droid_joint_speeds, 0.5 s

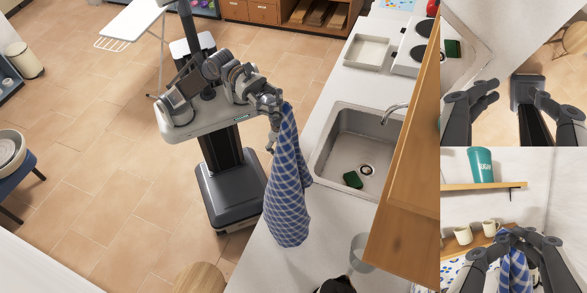R joints -23 135 268 -1 -52 90, 727 113 1649, 92 38 -13, 38 -93 1, 0, tips 0 -3 144, 12 6 146, -12 5 146. L joints 4 109 15 0 -105 84, 479 200 1097, 7 1 -100, -3 -100 -1, 43, tips 0 31 145, 12 -30 147, -12 -30 146. Torso joints 689. Camera 1329 -107 2336, -62 4 -78, 28 94 -17

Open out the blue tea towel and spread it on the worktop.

[-0.07, -0.08, -0.022, -0.10, 0.08, 0.07, 1.00, 0.000, 0.000, 0.000, 0.000, 0.000, 0.000, 0.000, 0.000, 0.000, -0.13, -0.13, 0.077, 0.02, 0.10, -1.29, 0.65, 0.000, 0.000, 0.000, 0.000, 0.000, 0.000, 0.000, 0.000, 0.000, 0.000]
